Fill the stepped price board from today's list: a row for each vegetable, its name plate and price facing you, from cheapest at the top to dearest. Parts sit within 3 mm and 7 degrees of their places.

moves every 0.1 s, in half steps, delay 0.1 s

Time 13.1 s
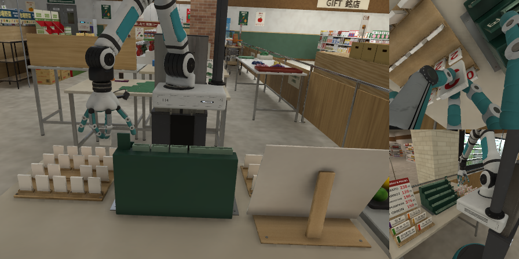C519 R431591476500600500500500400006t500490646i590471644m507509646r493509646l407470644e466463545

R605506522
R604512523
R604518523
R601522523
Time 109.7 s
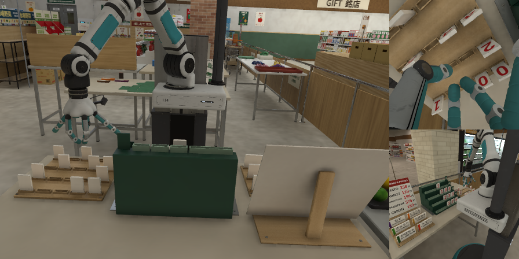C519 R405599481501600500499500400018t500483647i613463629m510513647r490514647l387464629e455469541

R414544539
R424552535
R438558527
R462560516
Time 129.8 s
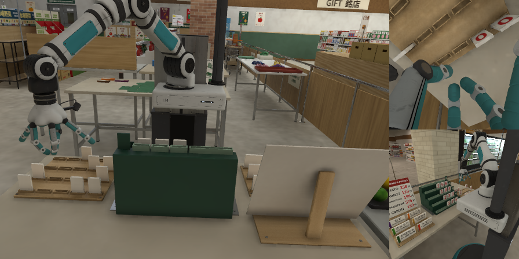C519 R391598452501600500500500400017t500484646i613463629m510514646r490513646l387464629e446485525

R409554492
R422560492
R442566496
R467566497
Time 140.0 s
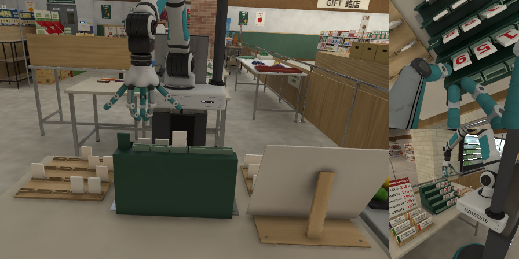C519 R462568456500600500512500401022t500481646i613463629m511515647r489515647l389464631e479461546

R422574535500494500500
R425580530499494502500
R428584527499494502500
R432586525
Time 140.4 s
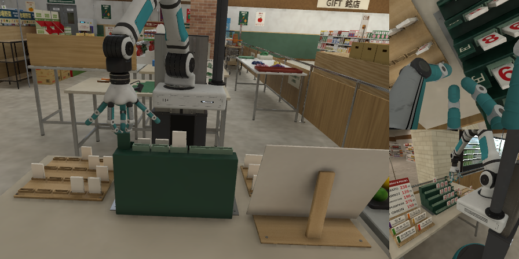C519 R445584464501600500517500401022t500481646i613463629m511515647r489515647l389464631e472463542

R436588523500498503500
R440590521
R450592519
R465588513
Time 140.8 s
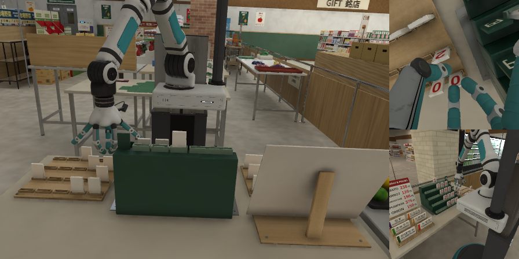C519 R431604468500600500519500402022t500481646i613463629m511515647r489515647l389464631e463470534

R480578510
R491562505
R498544503
R502522501
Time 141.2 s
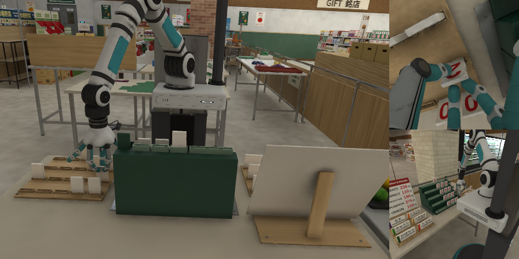C519 R425621470500600500519500402022t500481646i613463629m511515647r489515647l389464631e456479526

hold
hold
hold
hold
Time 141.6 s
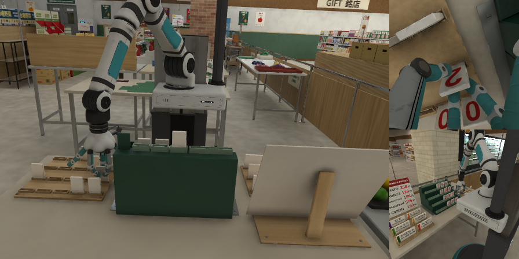C519 R425624470500600500519500402022t500481646i613463629m511515647r489515647l389464631e455480524

hold
R502498501
hold
R502500501
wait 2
Rt500501500m499499500r501499500
Rt500504500m497496500r503496500
hold
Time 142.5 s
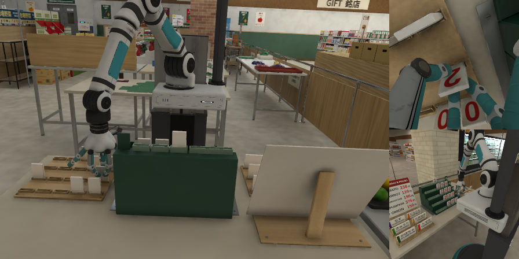C519 R426624470500600500519500402021t500482646i613463629m511515647r489515647l389464631e455480524

Rt500504500m497496500r503496500
Rt500504501m497496500r503496500
Rt500504501m497496500r503496500
Rt500505500m497495500r504495500
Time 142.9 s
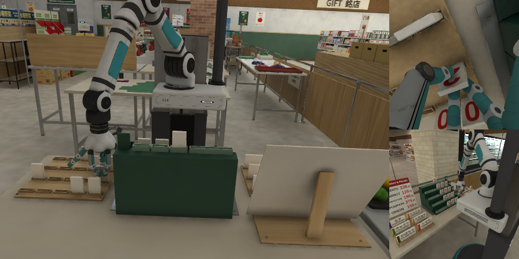C519 R426624470500600500519500402010t500486647i613463629m507511647r492511647l389464631e455480524

Rt500500499m500499499r504495499
Rr505494502
Rt500505497m497495497r504495499l499500498
Rt500510496i498501502m494493496r504495494l501500500
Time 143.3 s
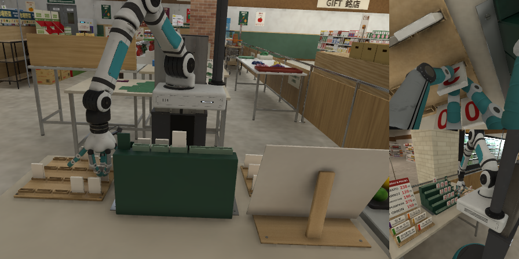C519 R426624470500600500519500402008t500486647i613463629m508510647r494508651l389464631e455480524

Rt500513494i494502505m492490494r506492490l504501503
R500494503l505502504
R500476503i494502505l505502504
R502452501i494502505l503501502
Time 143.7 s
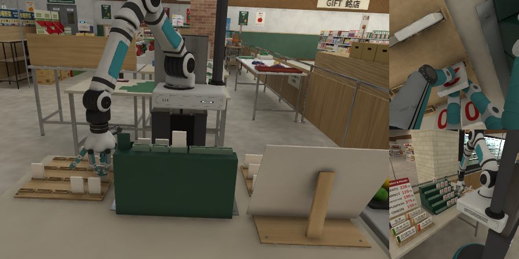C519 R426623470500600500519500402005t500489647i608465634m506509647r494507647l397467638e455480524

R503426500i494502505r507493494l501500501
R508408496i494502504
R516398492i494502504
R524396486501502498500i494502504m493490493l499500499
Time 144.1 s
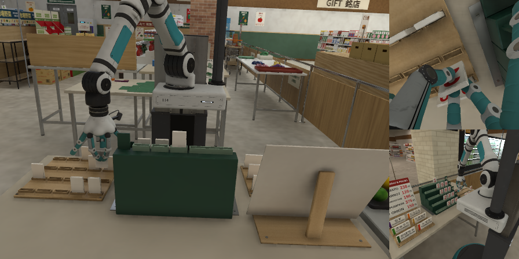C519 R427607469499600500519500402005t500489647i601467639m507509647r494508647l401468641e460473531

R534398479i493502504r506493495
R541402474
R550408468500502500500
R556412465500504500500i496501502m492490493r505493495
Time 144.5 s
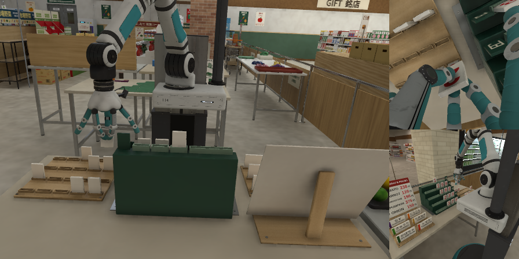C519 R435585464500600500518500402005t500489647i594469643m507509647r494508647l404469643e467465540

R564420461
R568428459500502497500
R576438455500504497500i498501501r505494496
R581450452500504500500
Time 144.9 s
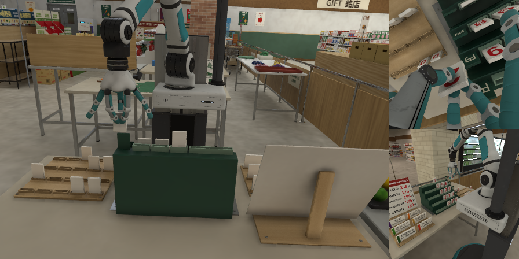C519 R449569455500600500515500401005t500489647i591470644m506509647r494508647l405469643e474462543

R585470450500504500500
R588490450500504500500
R583502453498504499500i499501500m491489492
R575510460
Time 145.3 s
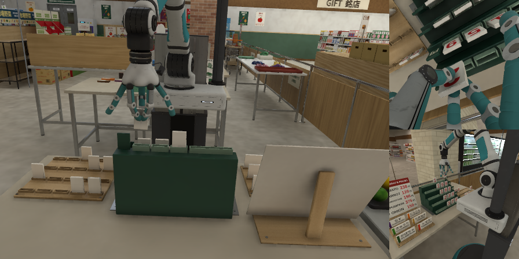C519 R468564444499600501512501401005t500489647i590471645m506509647r494508647l405469643e479464539

R558510469
R544510476
R526514487
R509518495
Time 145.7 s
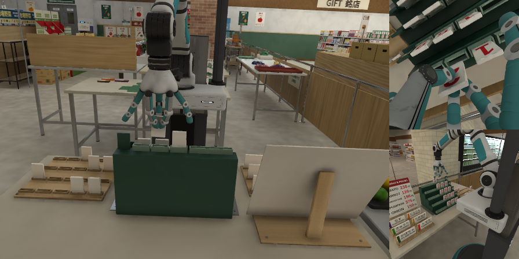C519 R480567437499600500512500401005t500489647i589472645m506509647r494508647l405469643e483467533

Rt499511494m491489492r505495496
R498502503
R498498503
hold
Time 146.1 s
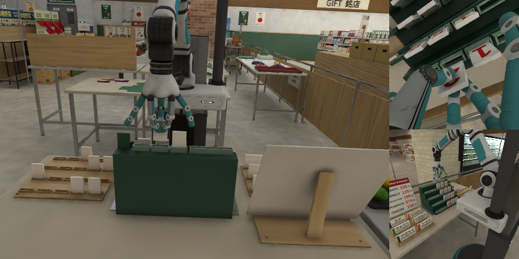C519 R480569437500600500512500401005t500489647i589472645m506509647r494508647l405469643e484468532

hold
Rt499511494m490488491
R498498503
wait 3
R497506500507500495500
R496514499509500492500
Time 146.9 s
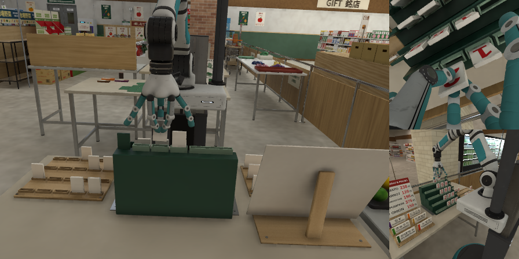C519 R480569437500600500512500401005t500489647i589472645m506509647r494508647l405469643e484468532

R496516499507500495500
R496510502t499511494
R499512504t499511494
R499518504t499511494
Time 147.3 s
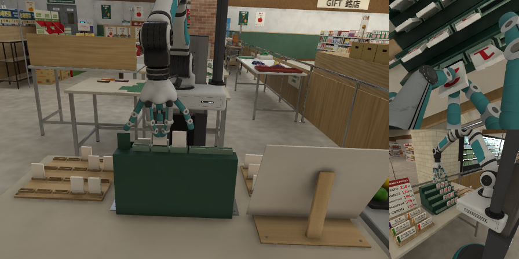C519 R480572437503600504512504401005t500489647i589472645m506509647r494508647l405469643e483470528

R499520502t499511494
R497518500t499511494
R499510502t498511494
Rt498511494
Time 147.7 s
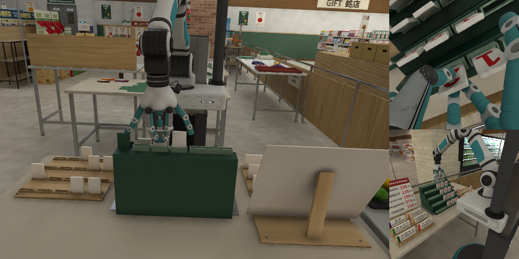C519 R480577437503600505512504401005t500489647i589472645m506509647r494508647l405469643e483472527

Rt498511494
Rt498511494
Rt499508495m493490493r504496497l497499498
Rt500503499m498497498r501498499l499500499
Rt500499500m500501500r500501500l499500500
Rm500501500
Rm500501500r499501500l498499499
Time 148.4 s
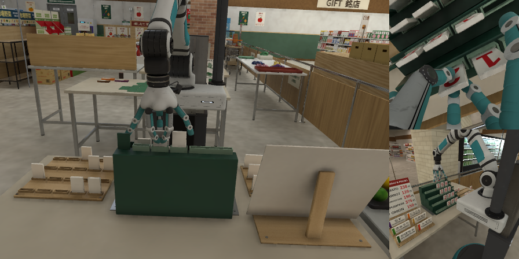C519 R480577437503600504512504401008t500488647i589472645m506510648r493509648l406470644e483472527

Rt500499499m500500499
Rt500497499i504499498m502502499r498503499l497499498
Rt500494499i510496494m503503499r497505499l493498495
Rt500495500i513495492r498504499l491497493
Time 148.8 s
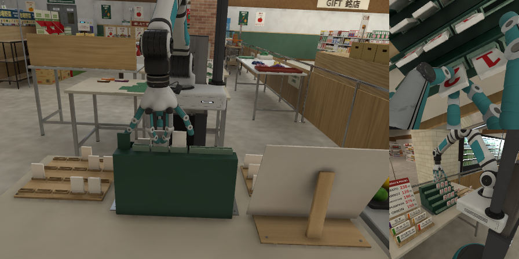C519 R480577437503600504512504401011t500486646i590471644m507512647r492510647l404469643e483472527

Rt500498500i517494489l486495489
R498494503i513496491
R498474503m501500500l491497493
R498454503i506498495
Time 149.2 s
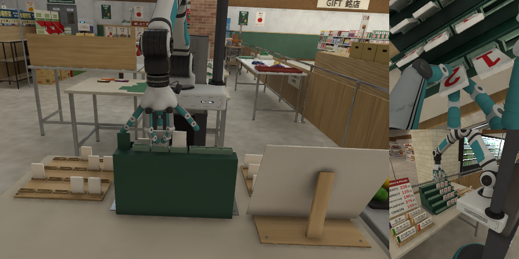C519 R480576437503600504512504401018t500483646i607465633m509514647r490514647l393465634e483471527

R492438507l496499496
R483436515500502500500
R470446525l497499497
R458464538500502500500i501500499
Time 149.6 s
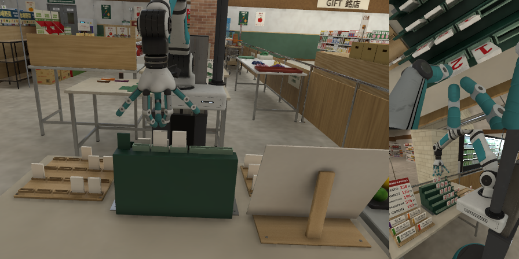C519 R478564439503600504511504401018t500483646i612464630m510514647r490514647l389464631e482468531

R441484553500502500500
R427500564499504502500
R420514569499504502500
R420524569499504502500
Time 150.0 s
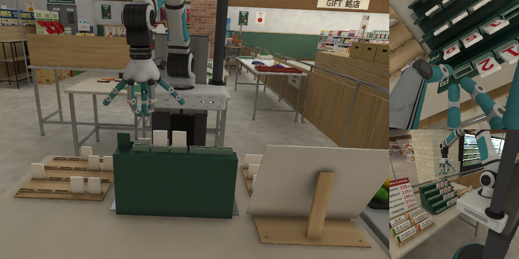C519 R465561450503600503509503400018t500483646i613464629m510514647r490514647l387463629e479463541

R421532568
R421536568499504502500
R424538568
R426538569500504503500
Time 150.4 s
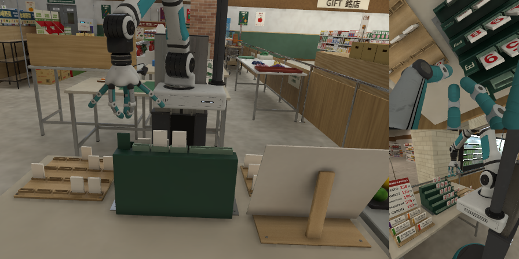C519 R448569464503600502506502400018t500483646i613464629m510514647r490514647l387463629e475460549

R426542569500504503500
R427544567499504502500
R427546567499504502500
R428548568
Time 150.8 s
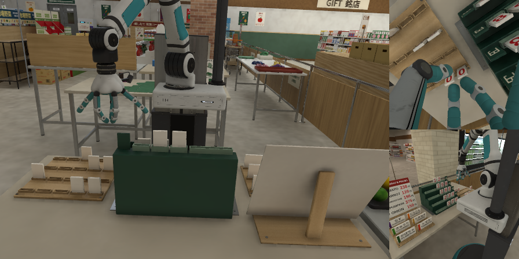C519 R432578478502600501503501400018t500483646i613464629m510514647r490514647l387463629e471459552

R430550567500502503500
R431552565499504504500
R432556564
R435558563499504502500
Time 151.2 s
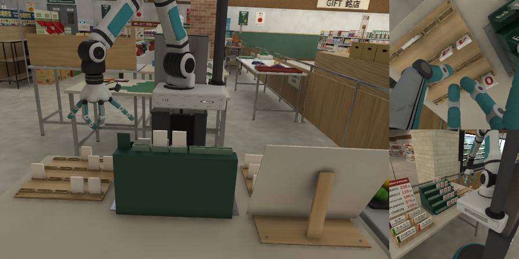C519 R416590492501600500501500400018t500483646i613464629m510514647r490514647l387463629e465461553

R437562560
R440566557
R446572552
R455576544
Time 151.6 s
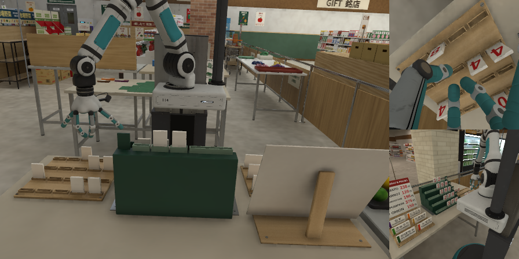C519 R403604505501600500500500400018t500483646i613464629m510514647r490514647l387463629e454465551

R471576528
R486570514
R495556506
R500540503
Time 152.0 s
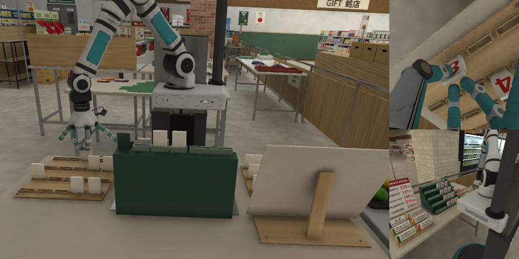C519 R397620510501600500500500400018t500483646i613464629m510514647r490514647l387463629e443472546

R502520501
hold
R502498501
hold
hold
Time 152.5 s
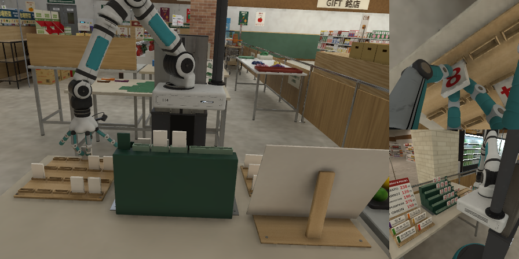C519 R397624510500600500500500400018t500483646i613464629m510514647r490514647l387463629e440475544

hold
R503498502
R504498501
hold
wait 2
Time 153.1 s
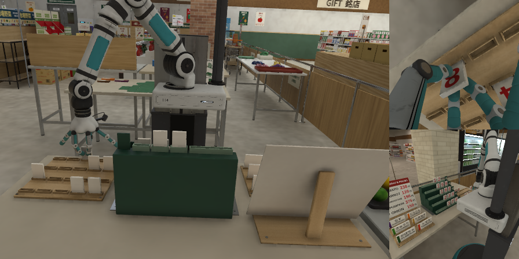C519 R398624510500600500500500400018t500483646i613464629m510514647r490514647l387463629e440475544

Rt500503500m498497500r502497500
Rt500505500m497496500r503496500
Rr503496500
Rt500505500m497496500r503496500
Rt500505500m497496500r503496500
Rt500499500m497495500r504495500
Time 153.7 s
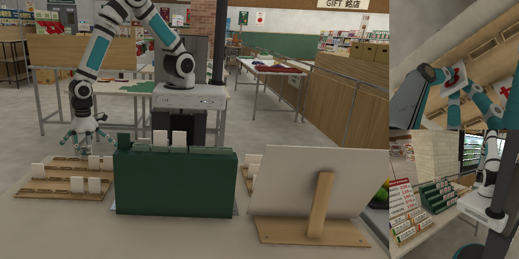C519 R398624510500600500500500400009t500488647i613464629m508510647r492510647l387463629e440475544

Rt500502498m498497498r502497498
Rt500506495i497501503m496495495r504495495l503501503
Rt500511494i494502505m494494494r506493494l506502505
Rr506493494
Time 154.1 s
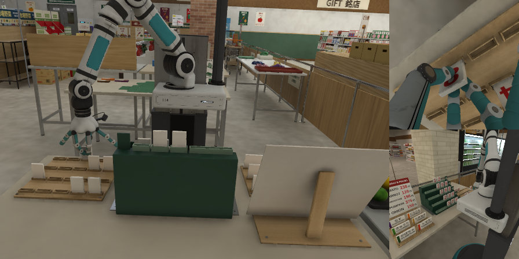C519 R398624510500600500500500400006t500487647i612464629m507508647r493508647l388464630e440475544

R502486501i494502505l506502505
R502464501i494502505m495493495l506502505
R508440499i494502505l506502505
R519422495i494502504l506502504
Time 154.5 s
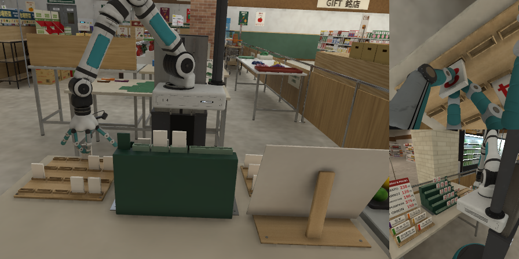C519 R398621510500600500500500400005t500489646i606466635m506508646r494508646l395466636e442473545

R538412487i494502504l506502504
R560412479i493502504l506502504
R573418471i493502504l507502504
R580426469i493502504
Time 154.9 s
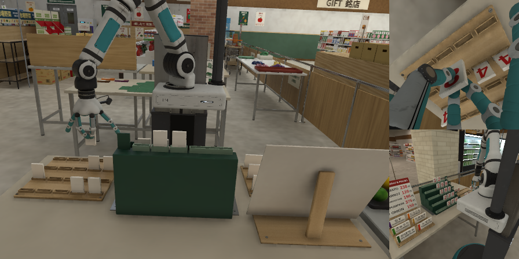C519 R405603507500600500500500400005t500489646i598468640m506508646r494508646l402468641e455464552

R582432463i493502504l503501502
R583436453l503501501
R580440443
R575444434
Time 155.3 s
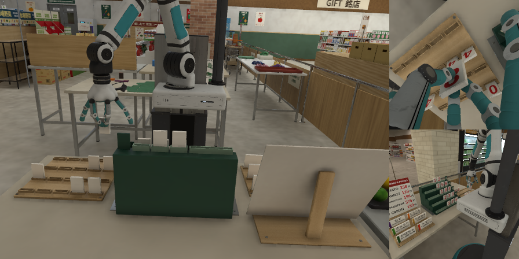C519 R423588499499600500500500400005t500489646i591471645m506508646r494508646l407470644e469458559

R571450426m495494496r505494496l502501501
R566452419
R564456415
R559458412
